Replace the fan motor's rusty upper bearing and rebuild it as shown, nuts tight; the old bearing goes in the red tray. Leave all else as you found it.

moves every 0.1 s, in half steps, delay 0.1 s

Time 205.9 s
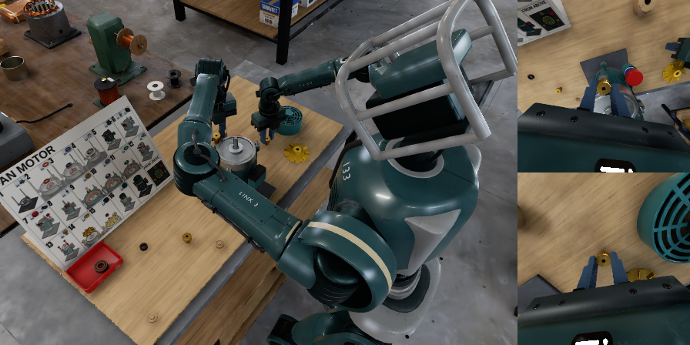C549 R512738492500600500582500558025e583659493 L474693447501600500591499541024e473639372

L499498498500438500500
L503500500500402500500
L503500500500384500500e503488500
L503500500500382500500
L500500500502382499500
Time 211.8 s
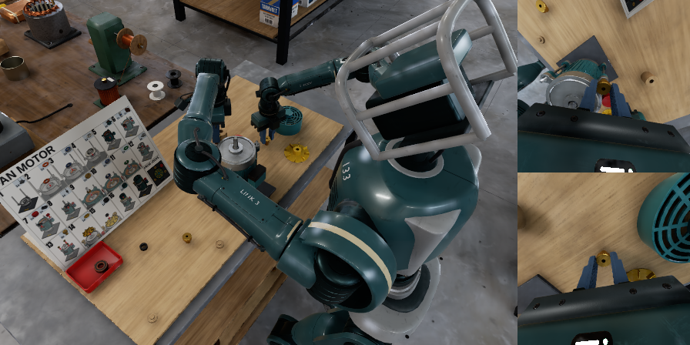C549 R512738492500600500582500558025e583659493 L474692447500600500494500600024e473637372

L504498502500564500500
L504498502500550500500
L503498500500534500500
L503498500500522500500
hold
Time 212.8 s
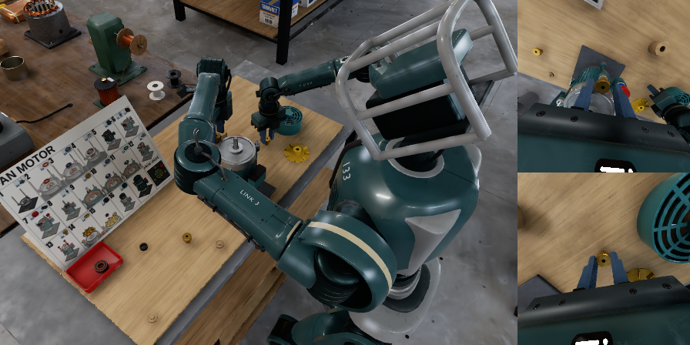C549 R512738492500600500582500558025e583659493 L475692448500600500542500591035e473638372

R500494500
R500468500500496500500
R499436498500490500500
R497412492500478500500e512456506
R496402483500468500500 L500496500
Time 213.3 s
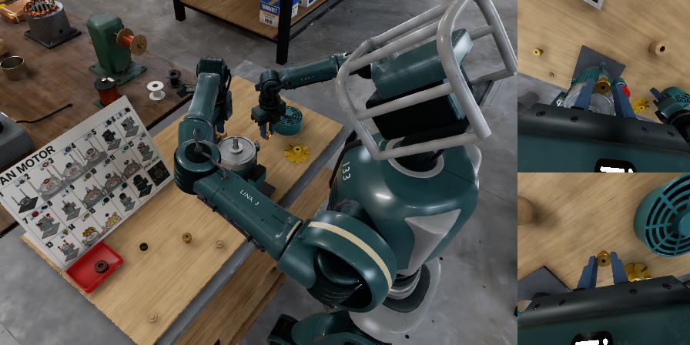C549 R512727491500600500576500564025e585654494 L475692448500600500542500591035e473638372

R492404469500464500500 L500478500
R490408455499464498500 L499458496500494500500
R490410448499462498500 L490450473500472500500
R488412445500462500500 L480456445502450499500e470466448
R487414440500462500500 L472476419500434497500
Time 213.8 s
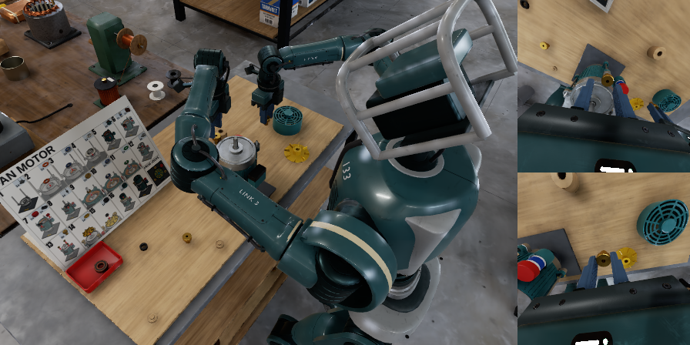C549 R510702480499600500550500587025e584644494 L473683442500600500524500597035e470632366

R486418436499462498500 L469496404499428498500
R484426430499462498500 L465514400499426498500
R483438421500464500500e461464484 L463528401500424500500
R480454411500464500500 L467544406500424500500
R480470406500464500500 L470558413499424498500
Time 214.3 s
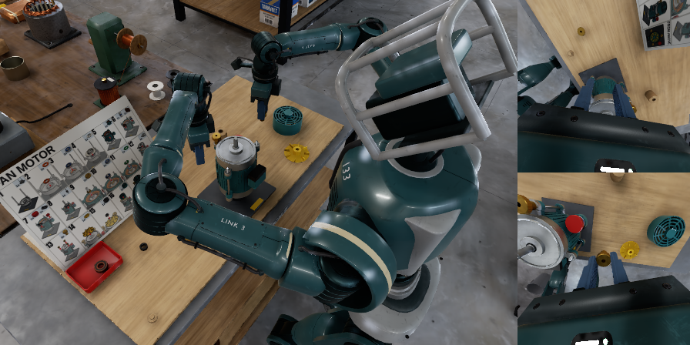C549 R506684460500600500517500599025e574635490 L464687416499600501456499590035e459632341

R482486417500468500500 L474574425499424498500
R486498436500476500500 L476584436500426500500
R493502463498486501500 L480590445500426500500
L481594450500426500500e495532459
R500500500 L483598456500424500500
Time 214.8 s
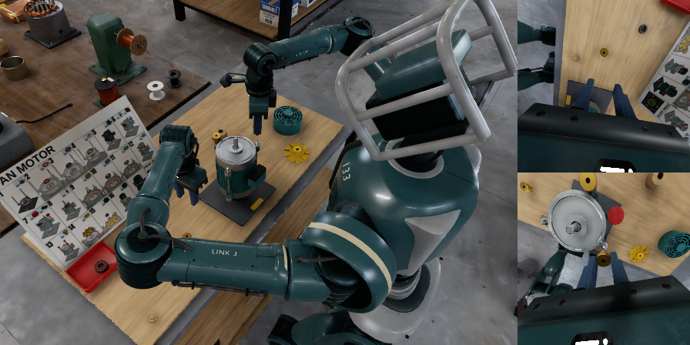C549 R503682446500600500498500600025e566634487 L457710399500600500409500541035e457641325

L486596463502430499500
L491588474502454499500
L495570486500478500500
L499540496
hold
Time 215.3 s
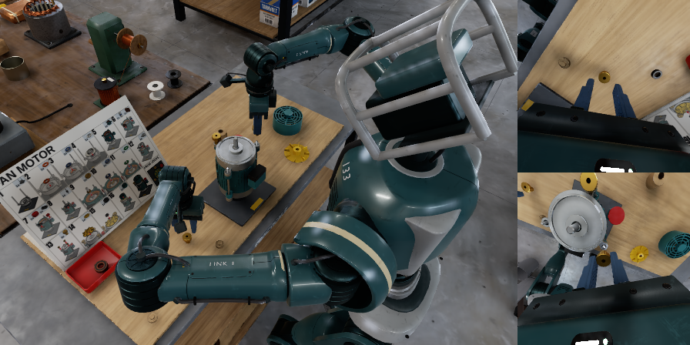C549 R503682446500600500498500600025e566634487 L456730393500600500400500505035e456650322

L500500500
hold
R500502500 L498502501
R500518500500494500500 L498518501
R500534500502490499500 L499534498
R500532500502492499500 L499536498
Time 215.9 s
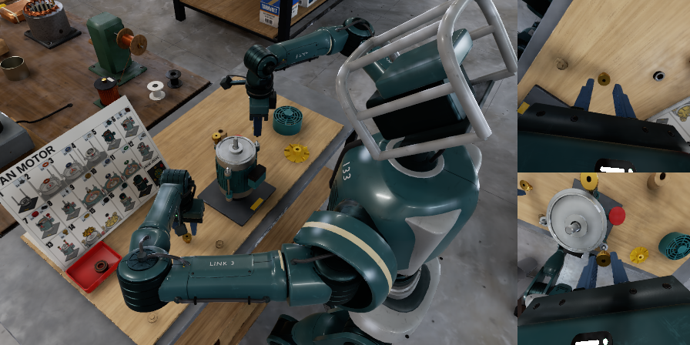C549 R503686446500600500495500600025e566636487 L455734393500600500400500506035e456652322

R502520499500494500500 L498528501
R502512499 L500522500
R500510500500498500500 L500518500
R500506500500498500500 L500510500
R500502500 L500504500
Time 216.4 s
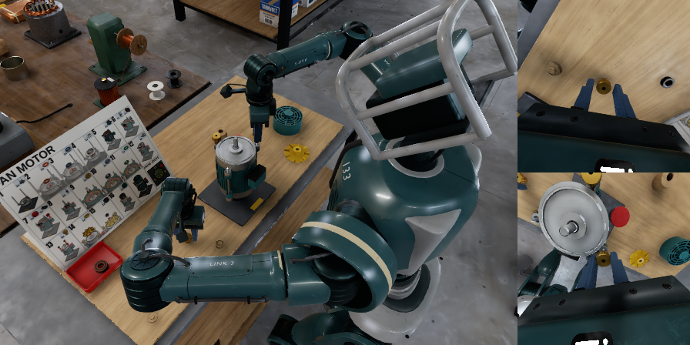C549 R503690446500600500491500600025e566638487 L455739393500600500400500506035e457655323

hold
hold
R500508500 L500500500500500500465
R500514500500508500500
R500510500500548500500
R499504498500592500500e498488497
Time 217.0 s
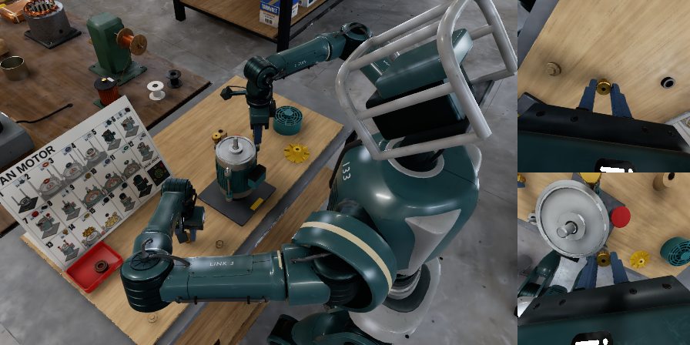C549 R503691446500600500498500600025e566638487 L455739393500600500400500506025e457655323

R499504498498614501500
R500504500498618501500
R500502500498620501500
R500502500498620501500e502488499
R500502500498620501500
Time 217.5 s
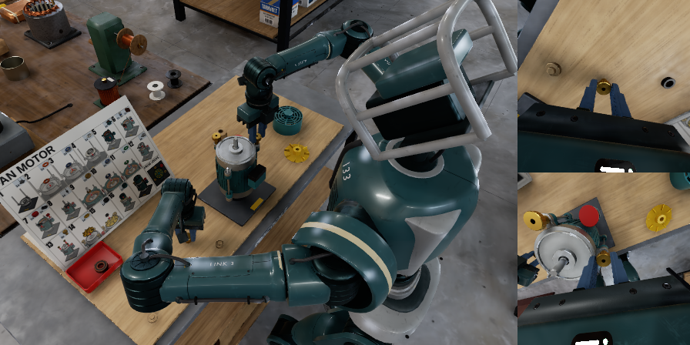C549 R503691446500600500586500552025e566635487 L455739393500600500400500506025e457655323

R500502500498618501500
R500502500498618501500
R503502500498618501500e504488499
R503502500498618501500
R503502500498618501500
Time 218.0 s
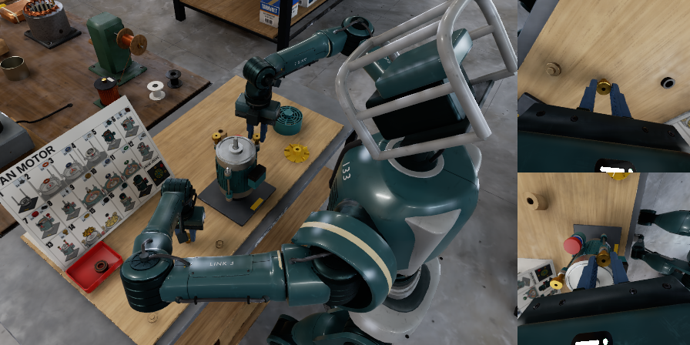C549 R503691446500600500590500457025e566633486 L455739393500600500400500506025e457655323

R503502500500620500500e503484498
R503502500500618500500
R504502499500618500500
R504502499500618500500
R504502499499618498500e499484496
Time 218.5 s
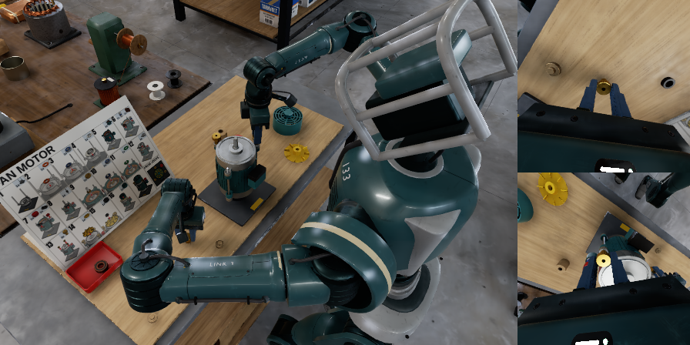C549 R503691446499600500492500400025e567629486 L455739393500600500400500506025e457655323

R504502499499618498500
R503502498497618500500
R503502498497618500500
R503502498498618501500e503480493
R503500498498618501500
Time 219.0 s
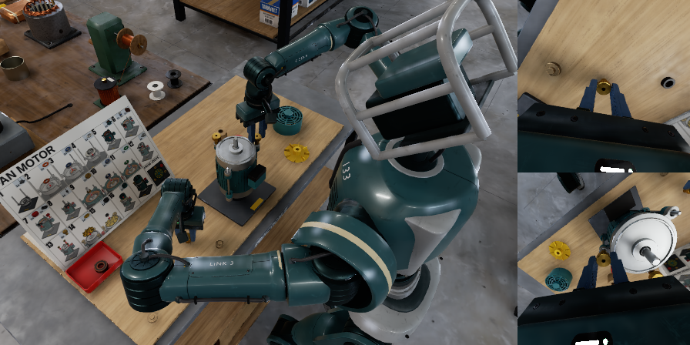C549 R503691446500600500408500462025e567625484 L455739393500600500400500506025e457655323

R503500498497618500500
R503500498497610500500
R503500498498570501500
R503500498500526500500
hold
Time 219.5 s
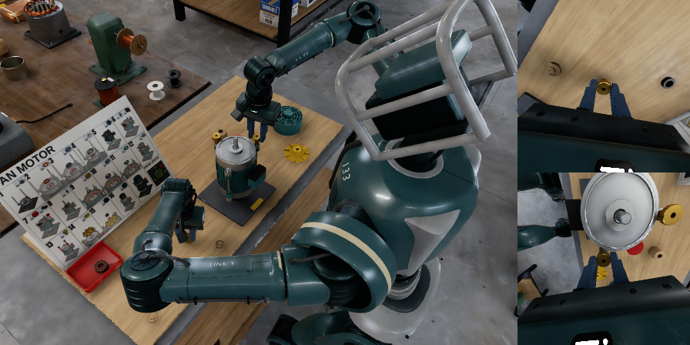C549 R503691446500600500411500545025e567622483 L455739393500600500400500506025e457655323

hold
R500500500500500500500
hold
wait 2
R502500499500488500515
R502500499500472500509
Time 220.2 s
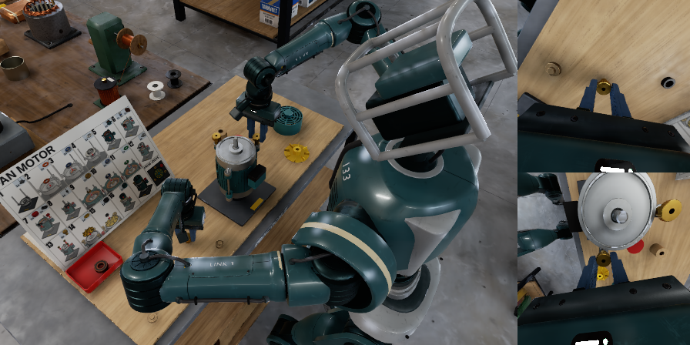C549 R503691446500600500411500545025e567622483 L455739393500600500400500506025e457655323

R502500499500438500500
R500500500500402500500
R500500500500384500500
R500500500502382499500
R500500500502382499500
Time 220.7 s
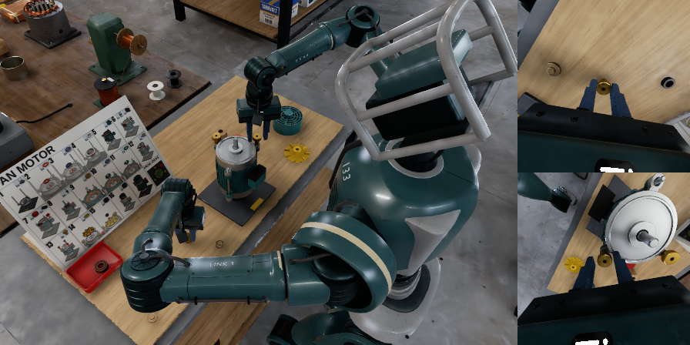C549 R503691446500600500408500460034e567626485 L455739393500600500400500506025e457655323

R500500500500382500500e500510503
R500500500500382500500
R500500500500382500500
R500500500500382500500
R498500501501382502500
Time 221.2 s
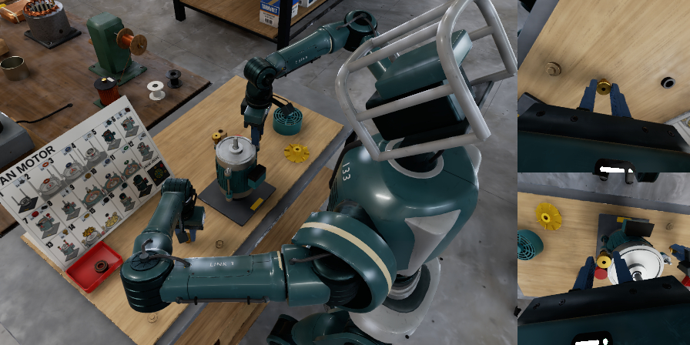C549 R503691446500600500494500400034e567630486 L455739393500600500400500506025e457655323

R500502500502380499500
R499500498502380499500e498508501
R499500498500382500500
R500498500500382500500
R501500502500382500500
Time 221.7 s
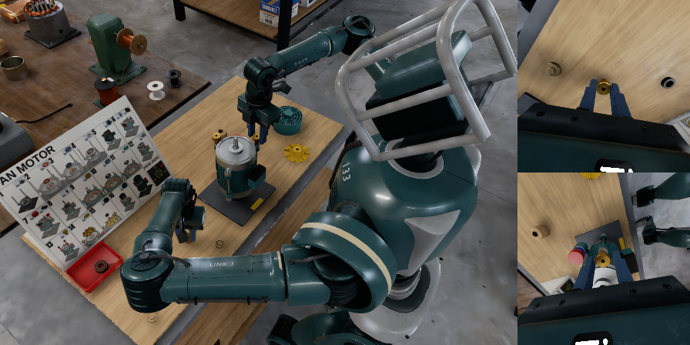C549 R503691446500600500586500449034e566634487 L455739393500600500400500506025e457655323

R500500500500382500500
R500500500502382499500e498508501
R500500500502380499500
R499500498500380500500
R500502500500382500500e501506502
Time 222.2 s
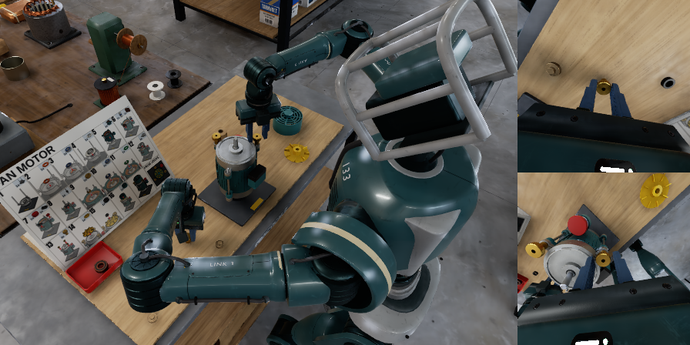C549 R503691446500600500589500545034e566636487 L455739393500600500400500506025e457655323

R500500500502382499500
R500500500502380499500
R500500500500382500500
R500500500500390500500
R500498500500430500500
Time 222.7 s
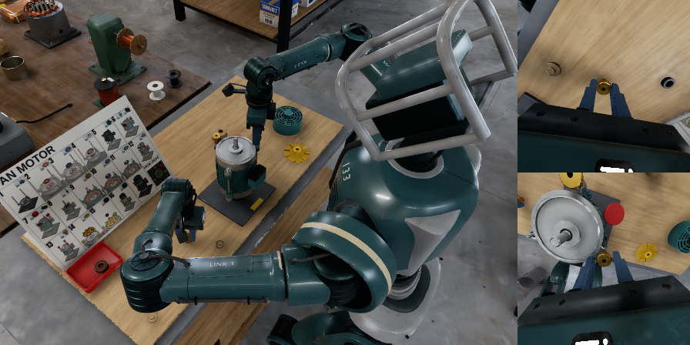C549 R503691446500600500492500600034e566639487 L455739393500600500400500506025e457655323

R500500500
R500502500500496500500
hold
R500500500
R500500500500502500467
R500500500500510500500
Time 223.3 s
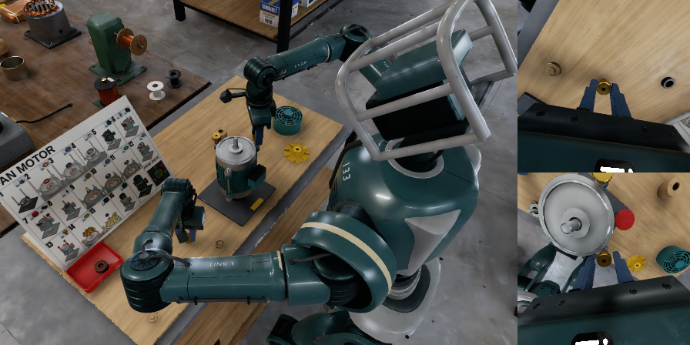C549 R503691446500600500480500598034e566640487 L455739393500600500400500506025e457655323

R500500500500526500500
R502500499500562500500e498488497
R502500499500598500500
R502500499500614500500
R502500499498618501500
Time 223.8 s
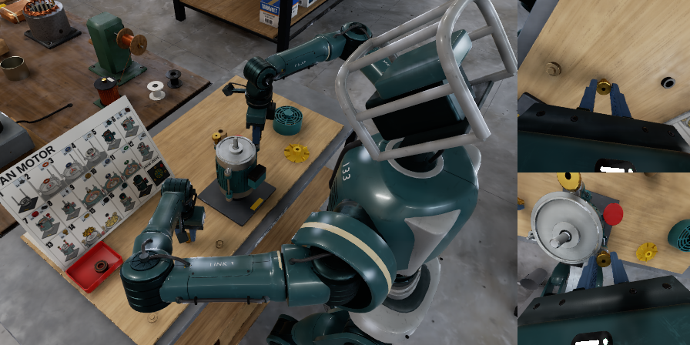C549 R503691446500600500535500594025e566638487 L455739393500600500400500506025e457655323

R502500499498620501500e502488499
R502500499498620501500
R500500500498618501500
R500500500498618501500
R500500500498620501500e500486497
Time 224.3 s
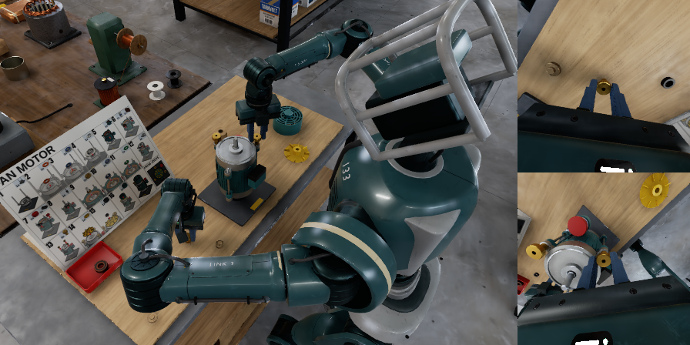C549 R503691446500600501599500512025e566635487 L455739393500600500400500506025e457655323

R500500500498620501500
R502500499498618501500
R502500499500618503500
R502500499500618503500e503484498
R500500500498618501500
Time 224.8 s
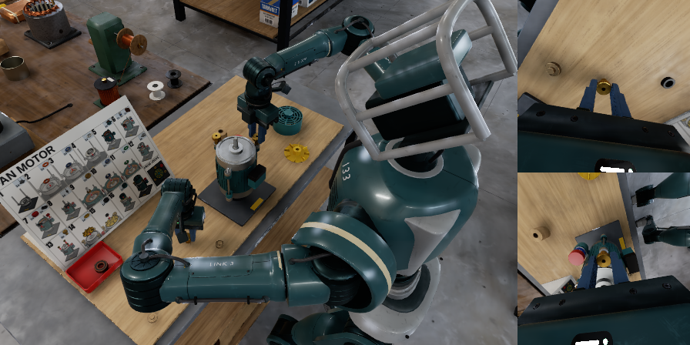C549 R503691446500600500555500417025e566632486 L455739393500600500400500506025e457655323

R500500500500618500500
R502500499500618500500
R502500499500618500500e502482496
R502500499500620500500
R502500499498620501500
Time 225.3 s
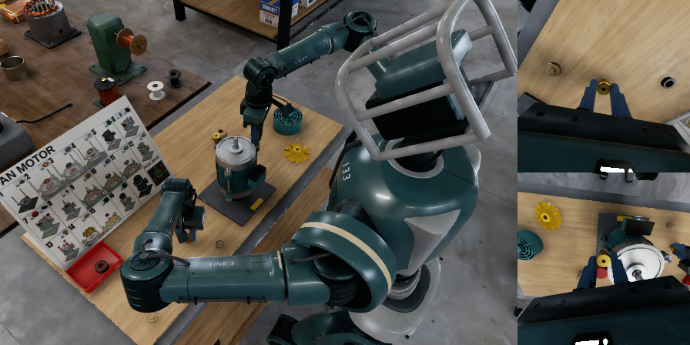C549 R503691446500600500461500408025e566629486 L455739393500600500400500506025e457655323

R500500500498618501500
R500500500498618501500e501480494
R500500500498618501500
R500500500498618501500
R500500500498612501500
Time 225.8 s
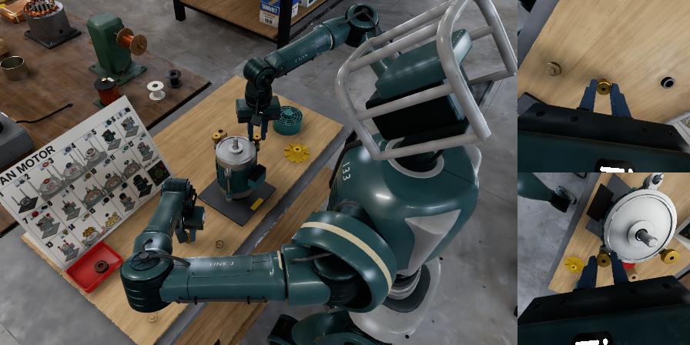C549 R503692446500600501400500493025e566624484 L455739393500600500400500506025e457655323

R500500500498572501500
hold
hold
hold
R500500500500490500515
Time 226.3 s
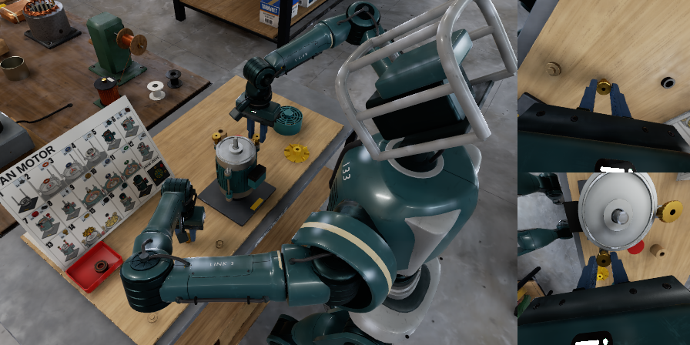C549 R503692446501600500411501545025e566623484 L455739393500600500400500506025e457655323

R500500500500474500509
R500500500501438502500
R500500500501402502500e503510505
R500498500500384500500
R500498500500382500500
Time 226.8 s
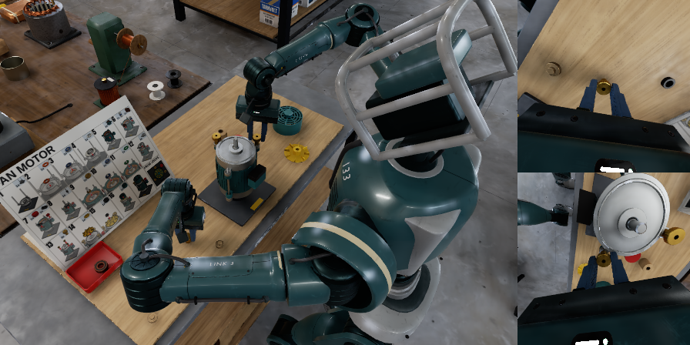C549 R503692446500600500400500503025e567624484 L455739393500600500400500506025e457655323

R500500500500382500500
R500502500500380500500
R500500500502380499500e500510503
R500500500503382500500
R500500500501382502500
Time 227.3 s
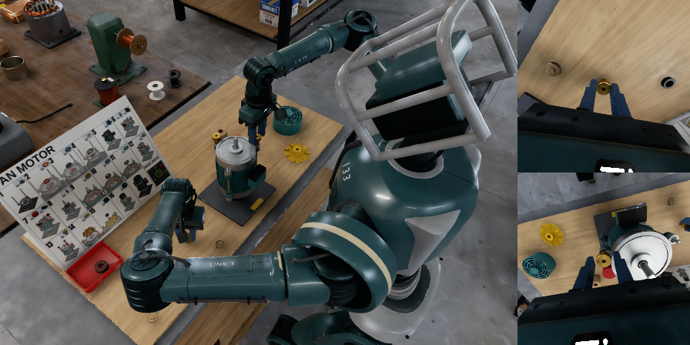C549 R503691446501600500452500412034e566629486 L455739393500600500400500506025e457655323

R500500500500382500500
R500500500502382499500
R500500500502382499500e498508501
R500500500500380500500
R500500500500380500500
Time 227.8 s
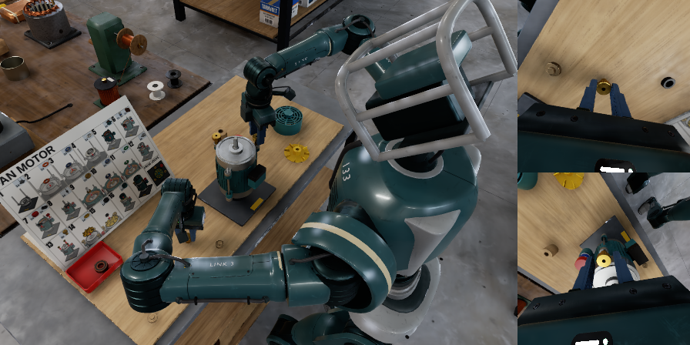C549 R503691446500600500556500417034e566632486 L455739393500600500400500506025e457655323

R500500500502382499500
R500500500502382499500
R500500500502382499500e498508501
R500500500500382500500
R500500500500380500500
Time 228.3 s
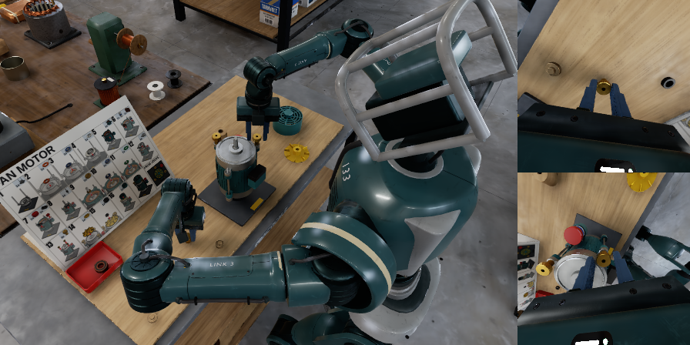C549 R503691446500600500597500524034e566636487 L455739393500600500400500506025e457655323

R500500500502382499500e497506500
R500500500502382499500
R500500500502382499500
R500500500500382500500
R500500500500388500500
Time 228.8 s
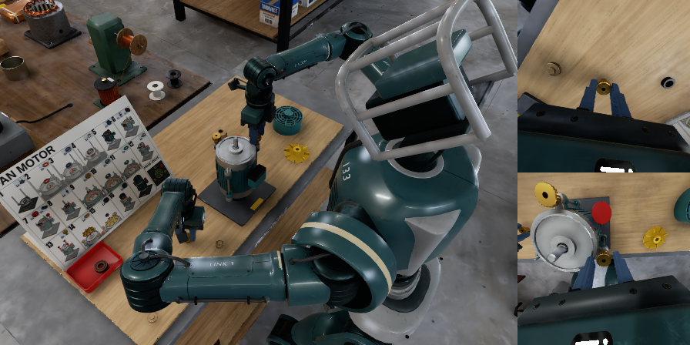C549 R503691446500600500534500594034e566638487 L455739393500600500400500506025e457655323

R500500500502430499500
R500500500502474499500
R500500500
hold
R500500500500502500466
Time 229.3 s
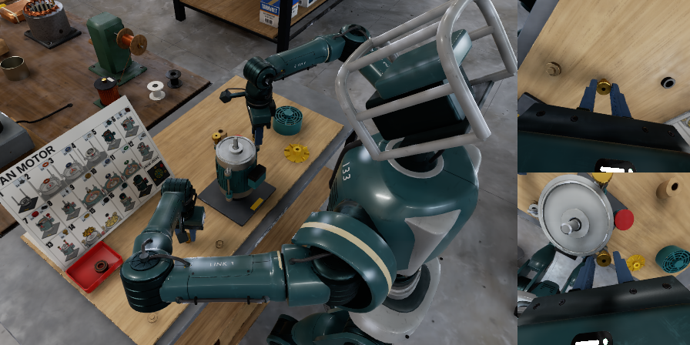C549 R503691446500600500480500598034e566640487 L455739393500600500400500506025e457655323

R500500500500510500500e503492500
R500500500500526500500
R500500500500562500500
R500500500498598501500
R500500500498616501500
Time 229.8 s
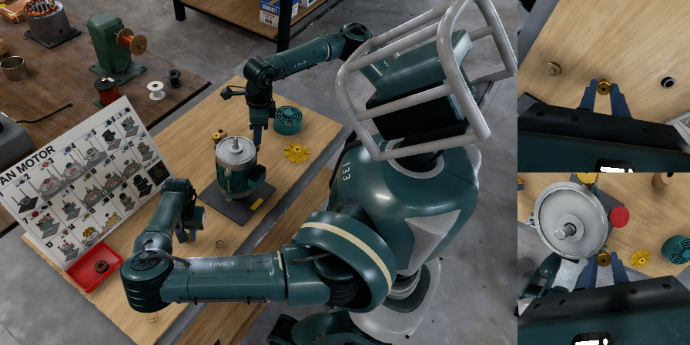C549 R503691446500600500514500599025e566638487 L455739393500600500400500506025e457655323

R500500500498618501500e502488499
R500500500498620501500
R500500500498620501500
R500500500498618501500
R500500500498618501500e500486497
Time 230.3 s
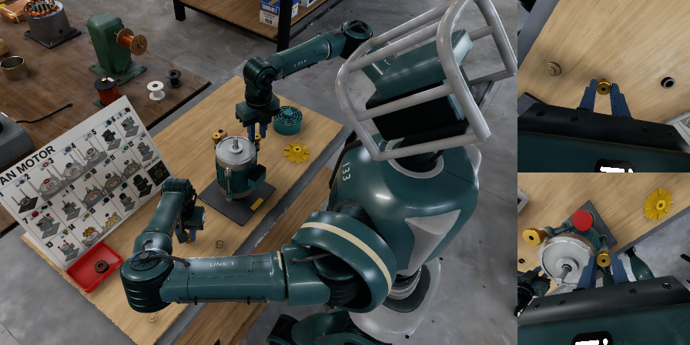C549 R503691446501600500590499543025e566636487 L455739393500600500400500506025e457655323

R500500500498618501500
R500500500500620503500
R500500500500620503500
R500500500500620503500e504486499
R500500500501618502500
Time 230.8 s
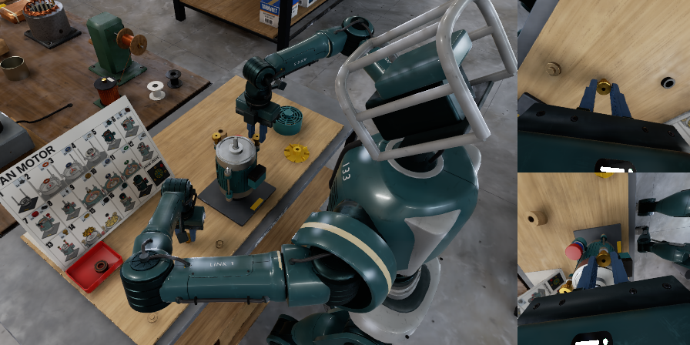C549 R503691446501600500579499439025e566634487 L455739393500600500400500506025e457655323

R500500500500618500500
R500500500500618500500
R500500500500618500500e502482496
R500500500500620500500
R500500500500620500500
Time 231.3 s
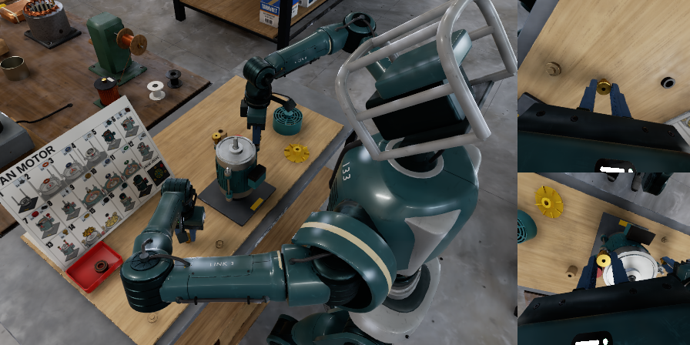C549 R503691446500600500471500404025e566629485 L455739393500600500400500506025e457655323

R500500500498618501500
R500500500498618501500
R499500498498620501500e501480494
R499500498498620501500
R499500498500618503500
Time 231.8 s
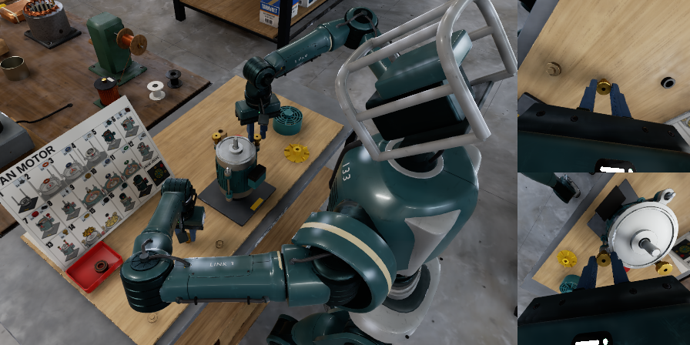C549 R503691446501600500404501472025e566626485 L455739393500600500400500506025e457655323

R499500498500610503500
R499500498498570501500
hold
hold
hold
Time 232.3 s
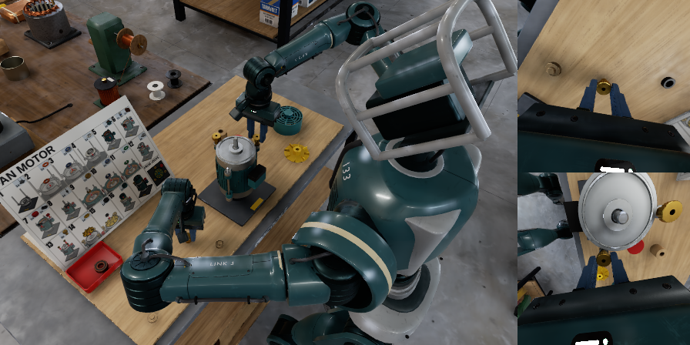C549 R503691446501600500411501545025e566623484 L455739393500600500400500506025e457655323

R499500498501490502515
R499500498500474500509
R499500498500436500500
R501500502500402500500e503510505
R501500502500384500500
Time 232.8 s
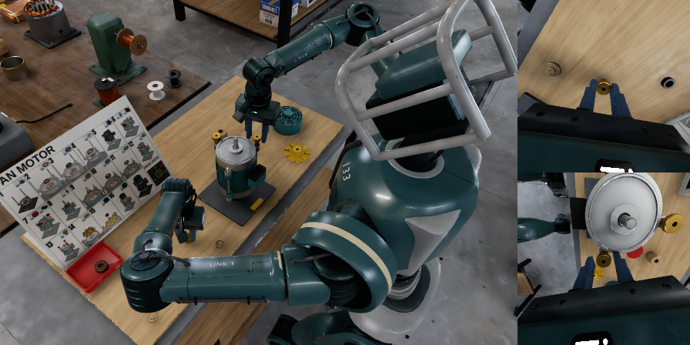C549 R503691446501600500403500524034e566624484 L455739393500600500400500506025e457655323

R500500500500382500500
R500500500500382500500
R500500500501382502500
R500500500501380502500
R500500500502380499500e500508503
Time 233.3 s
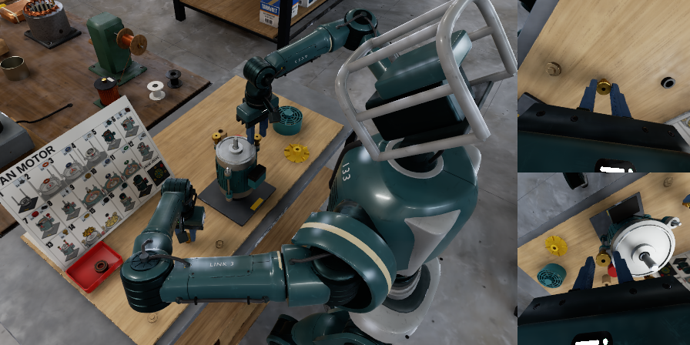C549 R503691446500600500434500425034e567629485 L455739393500600500400500506025e457655323

R500500500502382499500
R500500500502382499500
R501500502500382500500
R500500500500382500500
R500502500502382499500
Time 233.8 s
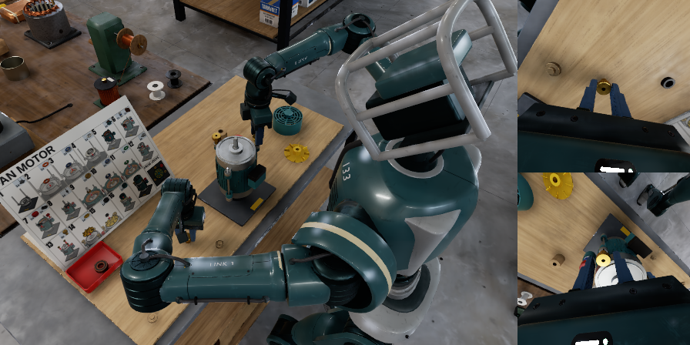C549 R503691446500600500547500412034e566633487 L455739393500600500400500506025e457655323

R500500500502382499500e497506500
R500500500500382500500
R500498500500380500500
R500500500500380500500
R500500500500382500500
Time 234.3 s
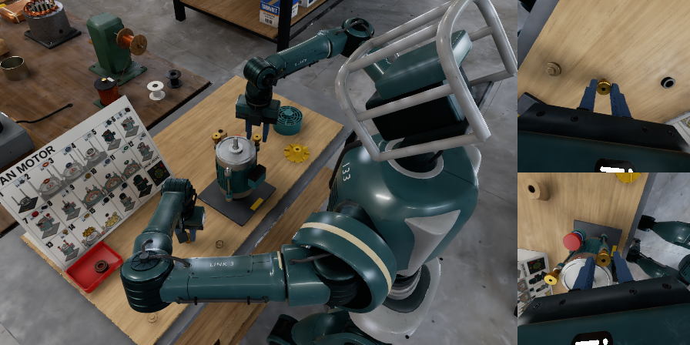C549 R503691446500600500600500491034e566635487 L455739393500600500400500506025e457655323

R500500500502382499500e497504500
R500500500502382499500
R500500500502382499500
R500500500500382500500
R500500500500382500500
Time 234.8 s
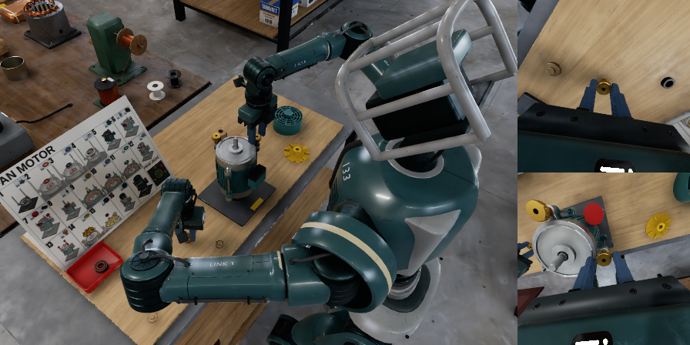C549 R503691446500600500543500590034e566638487 L455739393500600500400500506025e457655323

R500500500500390500500
R500500500502430499500e500498500
R501500502502474499500
R500500500
R500500500500500500500
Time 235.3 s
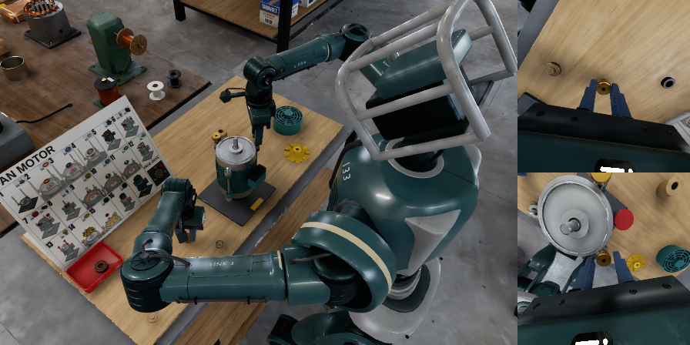C549 R503691446500600500481500598034e566639487 L455739393500600500400500506025e457655323

R500500500500502500466
R500500500500510500500
R500500500500526500500
R500500500498562501500
R500500500498598501500
